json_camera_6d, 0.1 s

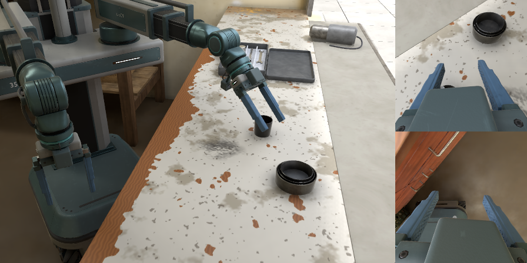R -279 135 790, 0 84 54, -89 25 -38, 80. L 185 -25 898, 50 86 -10, -73 35 -59, 59. Camera 1217, 0 -85 -53
{"right": {"position": [-0.279, 0.135, 0.790], "rotation": [0.455, 0.481, -0.749, -0.890, 0.245, -0.384], "gripper": 0.080}, "left": {"position": [0.185, -0.025, 0.898], "rotation": [0.468, -0.367, -0.804, -0.731, 0.351, -0.586], "gripper": 0.059}}

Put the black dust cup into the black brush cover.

{"right": {"position": [-0.279, 0.135, 0.790], "rotation": [0.455, 0.481, -0.749, -0.890, 0.246, -0.383], "gripper": 0.080}, "left": {"position": [0.173, -0.047, 0.932], "rotation": [0.478, -0.379, -0.792, -0.707, 0.370, -0.603], "gripper": 0.059}}
